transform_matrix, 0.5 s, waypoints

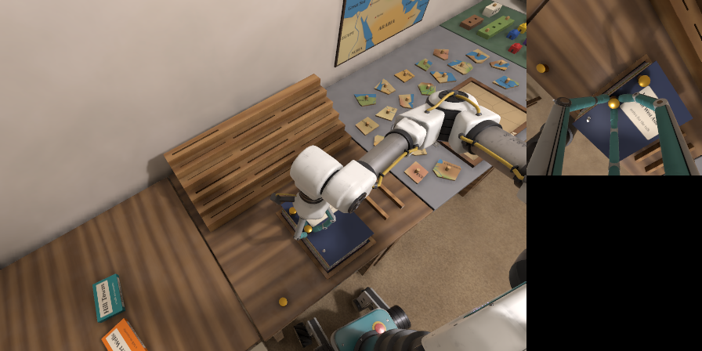R 386 95 838, 0 0 -100, 52 -85 0, 21, tips 0 -18 199, 14 8 199, -14 8 199. Base. Camera 125 276 1607, 52 -15 -84, -41 -91 -9
matrix: 0.854 0.521 -0.001 0.386 0.521 -0.854 0.003 0.095 0.000 -0.004 -1.000 0.838; gripper: 0.021; thumb: 0.000 -0.018 0.199; index: 0.014 0.008 0.199; middle: -0.014 0.008 0.199
base: 0.000 0.000 0.000

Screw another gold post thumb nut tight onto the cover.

matrix: 0.561 0.828 0.002 0.385 0.828 -0.561 -0.002 0.096 -0.001 0.003 -1.000 0.838; gripper: 0.027; thumb: 0.000 -0.020 0.199; index: 0.017 0.010 0.199; middle: -0.017 0.010 0.199
